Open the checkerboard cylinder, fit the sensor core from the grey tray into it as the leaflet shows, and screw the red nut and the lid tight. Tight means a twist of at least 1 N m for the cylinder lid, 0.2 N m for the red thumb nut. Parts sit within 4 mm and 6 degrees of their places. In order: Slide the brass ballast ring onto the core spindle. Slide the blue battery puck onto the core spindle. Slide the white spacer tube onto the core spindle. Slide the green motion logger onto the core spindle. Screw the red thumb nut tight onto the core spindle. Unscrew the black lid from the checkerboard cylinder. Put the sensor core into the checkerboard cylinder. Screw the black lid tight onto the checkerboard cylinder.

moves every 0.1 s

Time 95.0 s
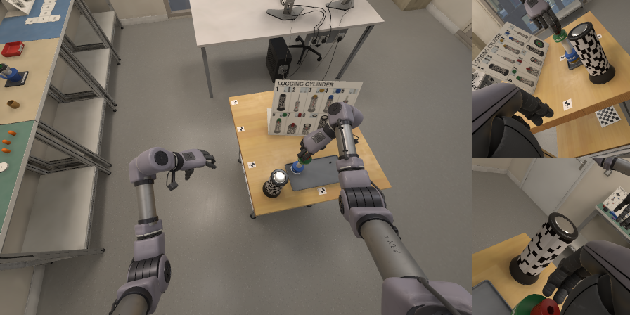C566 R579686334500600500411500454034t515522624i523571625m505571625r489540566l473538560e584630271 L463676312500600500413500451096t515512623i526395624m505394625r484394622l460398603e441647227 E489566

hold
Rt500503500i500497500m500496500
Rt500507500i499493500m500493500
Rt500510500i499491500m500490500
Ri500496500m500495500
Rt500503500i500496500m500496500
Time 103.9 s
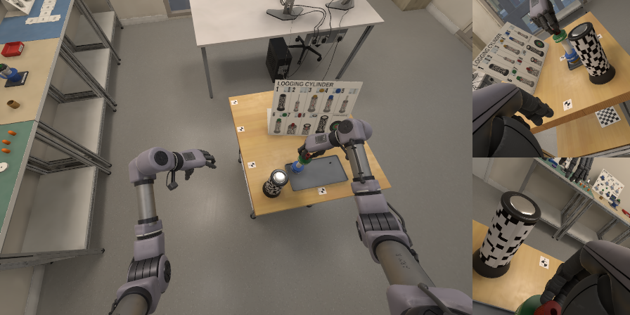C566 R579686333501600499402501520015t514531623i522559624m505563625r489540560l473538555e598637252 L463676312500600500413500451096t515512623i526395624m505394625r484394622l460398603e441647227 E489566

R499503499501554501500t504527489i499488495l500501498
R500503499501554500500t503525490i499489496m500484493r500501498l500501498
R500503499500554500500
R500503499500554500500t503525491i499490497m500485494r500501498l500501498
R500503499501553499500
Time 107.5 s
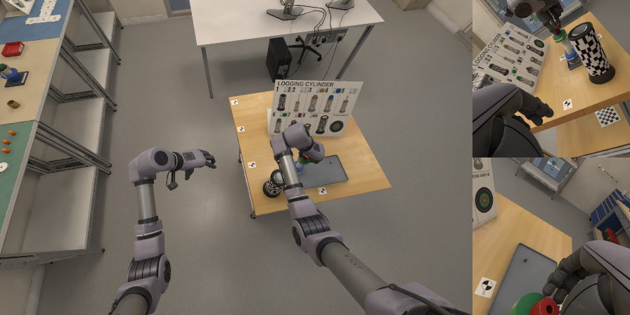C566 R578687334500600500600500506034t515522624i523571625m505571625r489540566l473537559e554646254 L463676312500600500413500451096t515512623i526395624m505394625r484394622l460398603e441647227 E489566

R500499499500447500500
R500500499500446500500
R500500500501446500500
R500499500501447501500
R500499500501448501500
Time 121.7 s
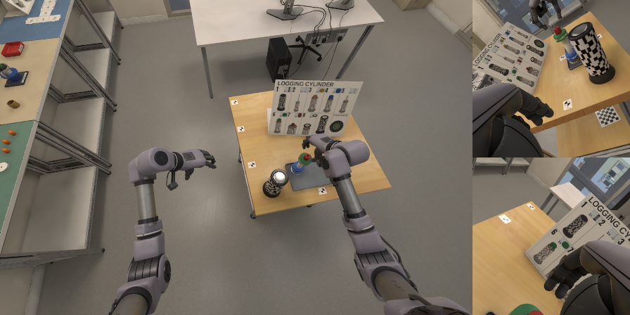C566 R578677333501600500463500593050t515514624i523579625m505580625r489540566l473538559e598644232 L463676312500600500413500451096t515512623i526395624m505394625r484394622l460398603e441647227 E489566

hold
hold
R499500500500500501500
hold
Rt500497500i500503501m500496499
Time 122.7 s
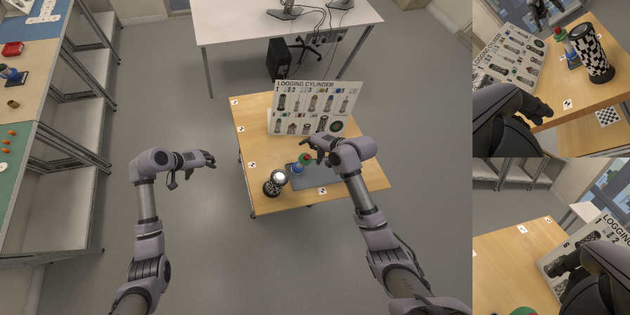C566 R578676333500600500453500588067t515491624i526603625m505544585r489540566l473538559e602642233 L463676312500600500413500451096t515512623i526395624m505394625r484394622l460398603e441647227 E489566

Rm500499490
Rm500500496
hold
hold
Lr501511501l501502501
Lr504542494l505524507
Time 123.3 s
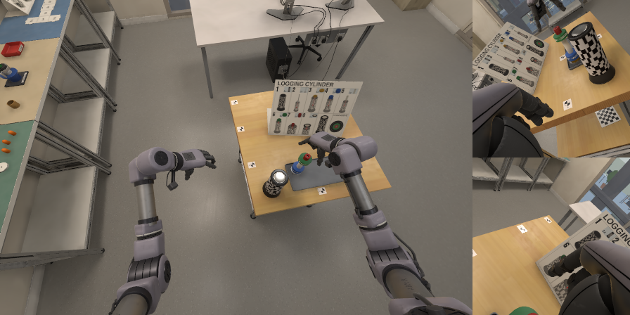C566 R578676333500600500453500588070t515488623i526603625m505544574r489540566l473538559e602642233 L463676312500600500413500451096t515512623i526395624m505394625r484396622l460399603e441647227 E489566

Lr505563467l511553495
Lr503551447l512560467
Lr501523457l507539454
Lr500504479l502511465
Lr500501493l499499485
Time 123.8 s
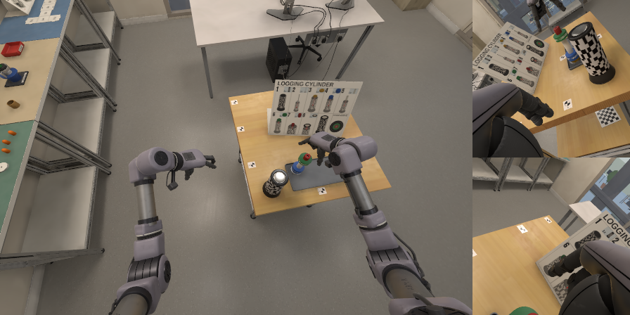C566 R578676333500600500453500588070t515488623i526603625m505544574r489540566l473538559e602642233 L463676312500600500413500451096t515512623i526395624m505394625r489460571l473464566e441647227 E489566

Lr500500495l500499494
Lr500499496l500500496 B500499500
Ll500500498 B500494500
B500485500
B499476500
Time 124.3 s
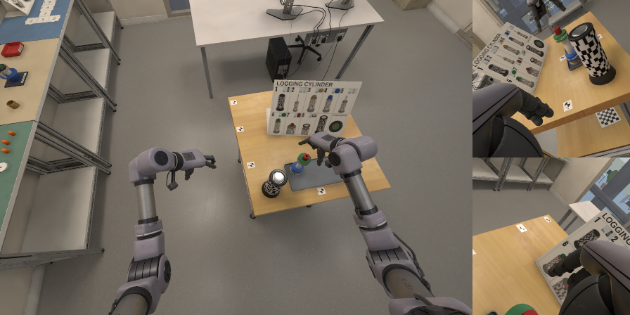C566 R578676333500600500453500588070t515488623i526603625m505544574r489540566l473538559e603642234 L464676312500600500413500451096t515512623i526395624m505394625r489460566l473462560e442647228 E489566

B499467500
B499460500
B499452500
B499447500
R501500500 B499442500
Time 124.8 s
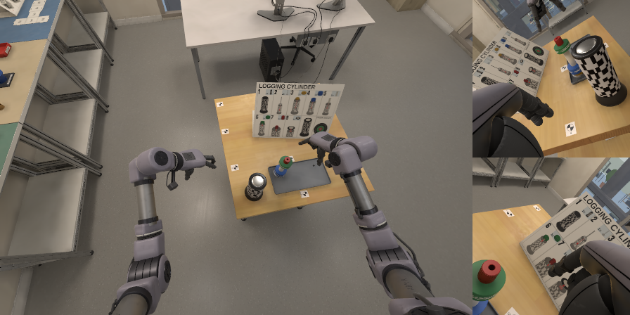C566 R582675337500600500452500588070t515488623i526603625m505544574r489540566l473538559e606641237 L467675316500600500413500450096t515512623i526395624m505394625r489460566l473462560e445646230 E489566

B499436500
B498433500
B498433500
B498433500
B499433500
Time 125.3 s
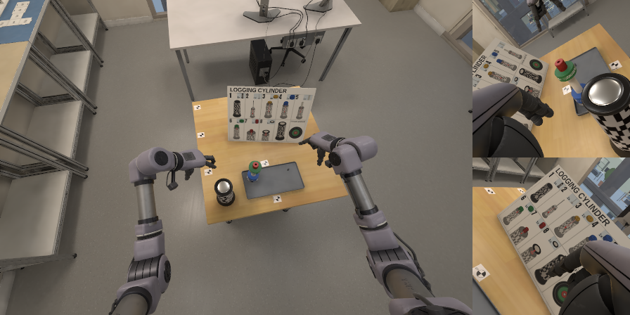C565 R583673336500600500452500588070t515488623i526603625m505544574r489540566l473538559e608639237 L468673314500600500413500450096t515512623i526395624m505394625r489460566l473462560e447644229 E489566

B499436500
B499437501
B498441500
B499447500
B499454500
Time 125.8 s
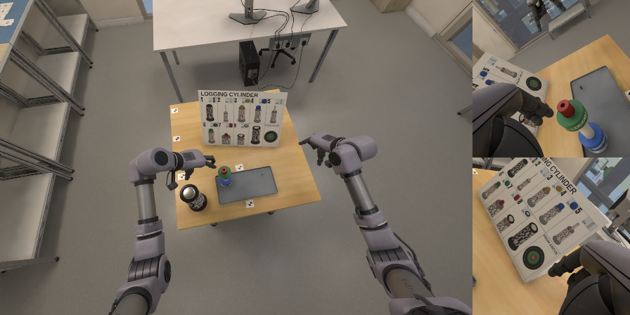C566 R582675333500600500452500588070t515488623i526603625m505544574r489540566l473538559e606641234 L467676312500600500413500450096t515512623i526395624m505394625r489460566l473462560e445647226 E489566

B499461500
B499469500
B500478500
B500487500
hold
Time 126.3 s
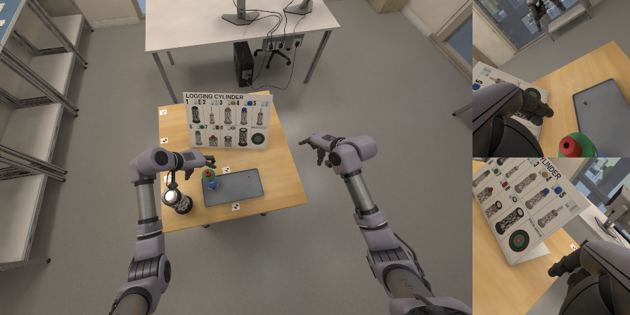C566 R579674333500600500452500588070t515488623i526603625m505544574r489540566l473538559e604640233 L465674312500600500413500450096t515512623i526395624m505394625r489460566l473462560e443646226 E489566

hold
hold
hold
hold
hold
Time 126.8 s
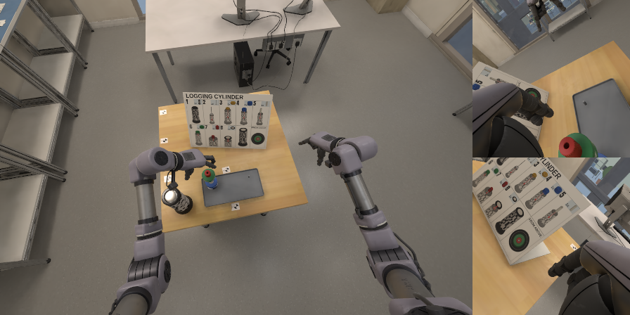C566 R579674333500600500452500588070t515488623i526603625m505544574r489540566l473538559e603640233 L464674311500600500413500450096t515512623i526395624m505394625r489460566l473462560e443646226 E489566

hold
R485503498497501507500t500505501i500499500 L501499500t500499500i500501500m500501500
R470507496493502514500t500509501i499496500 L501498500t500496501i500504501m500505500
R464508496492503516500i499493500 L500498500t500493501i499507501m500508500
R464507496492503516500t500506500i499494499 Lt500491501i499509501m500510500
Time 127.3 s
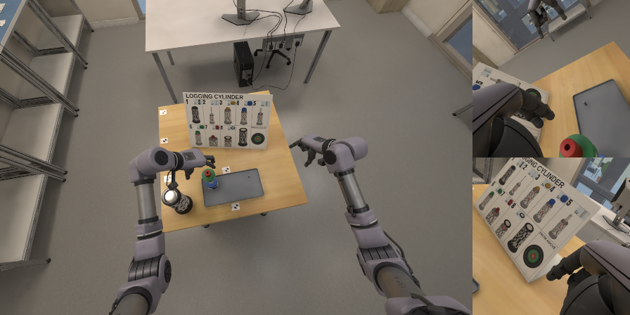C566 R566677331481598491455499590058t515497624i525595627m505544574r489540566l473538559e598642235 L465674311500600500413500450092t515507624i525401626m505400625r489460566l473462560e443646226 E489566

R465508496491503516500t500504501i500499500 Lt500489500i499510500m500510500
R465509496491503516500t500518501i499490501m500500498r500500499l500500499 Lt500489500i499510500m500511500
R464508496492503516500t500502500i500499499m500500501r500500501l500499500 Lt500489500i499510500m500511500
R464508495492503516500i500502498m500500501 Lt500489500i499510500m500511500
R466509495492503516500t500494499i501506499r500500501 Lt500489500i499511500m500511500
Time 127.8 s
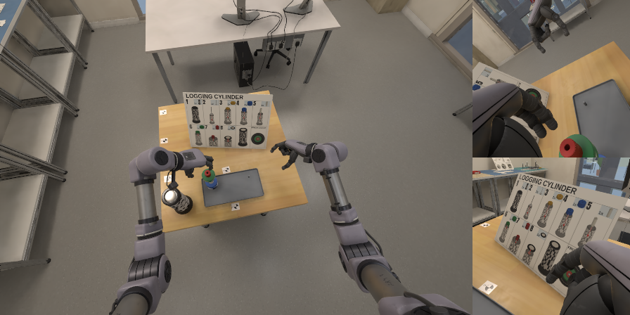C566 R545681328451585478460501592051t515502625i525593626m505544574r489540566l473537559e588646236 L465674311500600500413500450058t515490624i524417626m505417625r489460566l473462560e443646226 E489566

R465509496492503516500t500497500i500501500 Lt500489500i499511500m500511500
R465509496493503516500 Lt500498500i500501500m500502500
R464509495492503516500t500499500 Lt501485498i499507499m500507498r500500498l500500498
R465509495492503516500 Lt500501500i500504500m500502500r500501500l500500499
R464509495492503516500 Lt500498500m500504500r500500501l500500501
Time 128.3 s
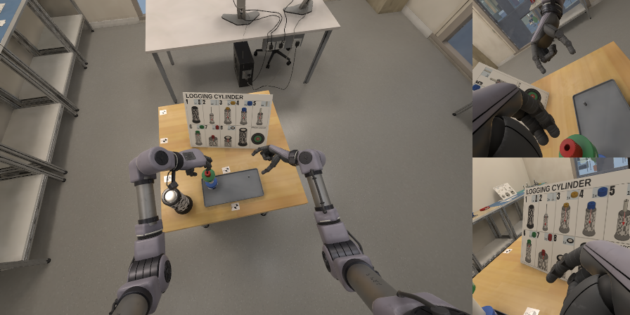C566 R524685325427562470465504593052t515501624i525592626m505544574r489540566l473537559e577649236 L465674311500600500413500450037t516479624i523427625m505427625r489460565l473462559e443646226 E489566

R465510495492503516500 Lt500496500i500503500r500500501l500500501
R465510495492503516500 Lt501480496i499509498m500508498r500499498l500500498
R463510495492503516500 Lt499500500i500500499m500501500r500499500l500500499
R463510495492503515500 Lt499506501i500497500m500499501r500500501l500500501
R464510494492503515500
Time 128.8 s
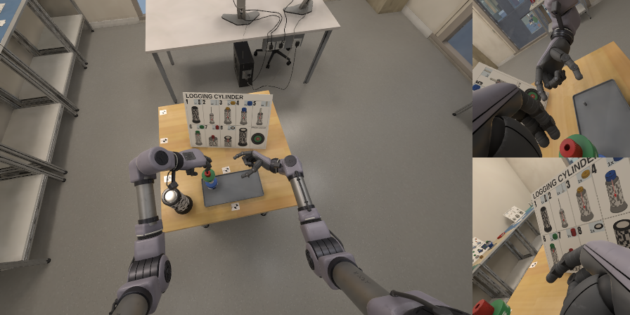C566 R503689322411532466468509594052t515500624i525592626m505544574r489540566l473537559e565650238 L465674311500600500413500450033t515476624i523429625m505429625r489460566l473462559e443646226 E489566

R465510494492503516500 Ll500500501
R463511494492503516500
R466509495493503514500
R479505497495502509500
R494502499
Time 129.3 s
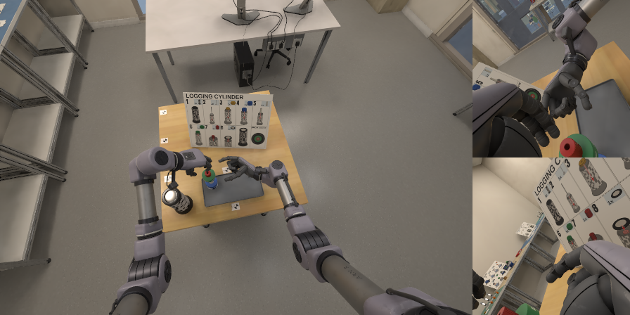C566 R487693320405505468469513594052t515500624i525592626m505544574r489540566l473537559e556648242 L465674311500600500413500450036t515479624i523428625m505428626r489460566l473462560e443646226 E489566

hold
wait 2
R500500500
R499500500 L499500500
R498501500
hold
